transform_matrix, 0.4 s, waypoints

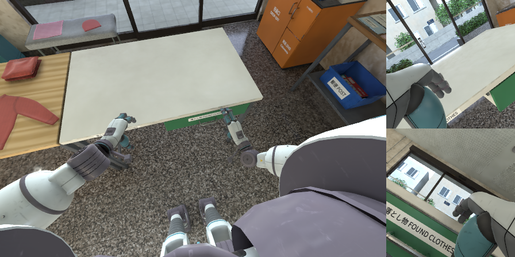R 466 -301 750, 83 8 -55, 55 6 83, 115, tips 21 -4 153, 28 134 150, 6 128 153. L 452 184 889, 26 -13 -96, -94 18 -28, 100, tips 21 2 153, 30 -118 155, 6 -118 155. Base. Head -15 64. Camera 109 -16 1512, 42 -11 -90, -26 -97 0
right matrix: -0.099 0.548 0.831 0.466 0.995 0.056 0.082 -0.301 -0.002 0.835 -0.551 0.750; gripper: 0.115; thumb: 0.021 -0.004 0.153; index: 0.028 0.134 0.150; middle: 0.006 0.128 0.153
left matrix: -0.210 -0.944 0.256 0.452 -0.975 0.182 -0.129 0.184 0.075 -0.277 -0.958 0.889; gripper: 0.100; thumb: 0.021 0.002 0.153; index: 0.030 -0.118 0.155; middle: 0.006 -0.118 0.155
base: 0.000 0.000 0.000
head: -0.263 1.116

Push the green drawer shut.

right matrix: -0.109 0.591 0.799 0.430 0.994 0.063 0.088 -0.299 0.002 0.804 -0.594 0.767; gripper: 0.101; thumb: 0.021 -0.003 0.153; index: 0.030 0.119 0.154; middle: 0.006 0.118 0.154
left matrix: -0.211 -0.943 0.257 0.443 -0.975 0.183 -0.128 0.188 0.074 -0.277 -0.958 0.888
head: -0.261 1.114
